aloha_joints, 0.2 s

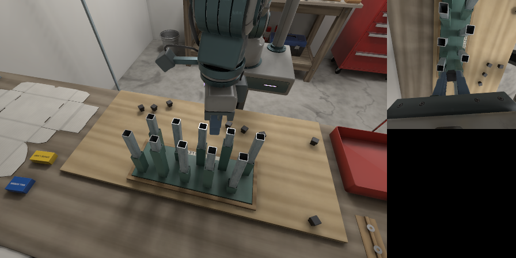R joints -3 30 -12 82 7 69 68, 617 -50 264, -1 1 -100, -98 -20 1, 20. Torso joints 570. Base. Camera 873 -30 559, -61 -16 -77, -24 97 -1
[-0.053, 0.528, -0.216, 1.431, 0.126, 1.205, 1.191, 0.18, 0.570, 0.000, 0.000, 0.000]

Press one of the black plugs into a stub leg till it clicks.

[-0.076, 0.608, -0.247, 1.349, 0.154, 1.204, 1.354, 0.00, 0.570, 0.000, 0.000, 0.000]
